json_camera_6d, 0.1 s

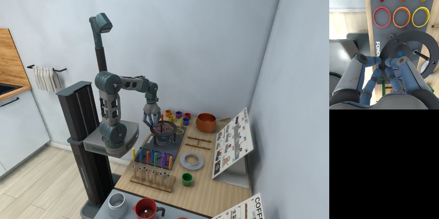R -78 95 1193, 3 88 48, 45 42 -79, 22, tips 0 -24 158, 17 0 159, 0 17 160, -24 0 158. Base. Camera 1671, 0 -87 -49
{"arm": {"position": [-0.078, 0.095, 1.193], "rotation": [0.894, -0.240, 0.377, 0.446, 0.420, -0.790], "gripper": 0.022, "thumb": [0.000, -0.024, 0.158], "index": [0.017, 0.000, 0.159], "middle": [0.000, 0.017, 0.160], "ring": [-0.024, 0.000, 0.158]}, "base": [0.000, 0.000, 0.000]}

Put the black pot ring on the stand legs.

{"arm": {"position": [-0.077, 0.096, 1.195], "rotation": [0.893, -0.257, 0.369, 0.446, 0.408, -0.797], "gripper": 0.008, "thumb": [0.000, 0.007, 0.139], "index": [-0.027, 0.000, 0.124], "middle": [0.000, -0.028, 0.124], "ring": [0.019, 0.000, 0.127]}, "base": [0.000, 0.000, 0.000]}
